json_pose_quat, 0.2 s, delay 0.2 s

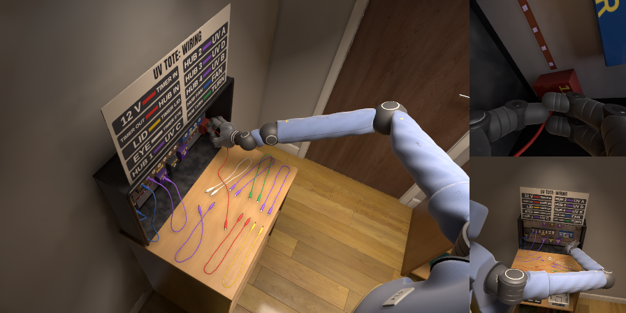R 1037 -275 85, 87 0 -49, 46 -33 82, 0, tips 0 -10 158, 15 3 158, -15 8 159. Base. Camera 311 341 1132, 41 -45 -79, -68 -73 7
{"arm": {"position": [1.037, -0.275, 0.085], "rotation": [0.291, 0.704, 0.500, 0.412], "gripper": 0.000, "thumb": [0.000, -0.010, 0.158], "index": [0.015, 0.003, 0.158], "middle": [-0.015, 0.008, 0.159]}, "base": [0.000, 0.000, 0.000]}

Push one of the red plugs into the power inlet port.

{"arm": {"position": [1.037, -0.276, 0.086], "rotation": [0.292, 0.703, 0.500, 0.414], "gripper": 0.006, "thumb": [0.000, -0.018, 0.159], "index": [0.015, 0.017, 0.160], "middle": [-0.015, 0.017, 0.159]}}
